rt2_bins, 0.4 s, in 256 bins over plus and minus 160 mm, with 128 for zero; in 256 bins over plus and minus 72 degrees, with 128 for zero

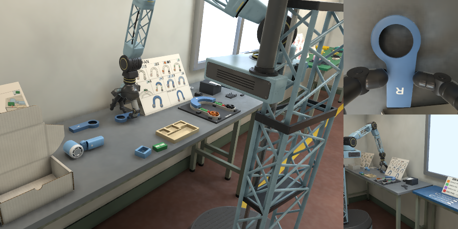R 618 312 25, 7 1 -100, 99 11 7, 32, tips 0 -29 158, 30 104 172, 0 26 160, -30 104 171. Base. Camera -572 961 626, 72 -57 -40, -59 -80 7

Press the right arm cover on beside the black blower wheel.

0 71 111 140 128 128 145 226 128 128 128 128 128 128 128 128 128 128 128 128 128 128 128
